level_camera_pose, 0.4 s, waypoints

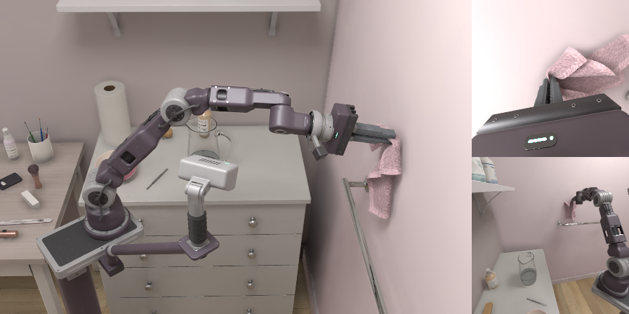R 358 696 965, 98 18 2, -18 98 -1, 4. Camera 1211, 0 62 79, 100 -1 0
R589674491598518502482598499004

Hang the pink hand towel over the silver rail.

R589713491598517502483598499000
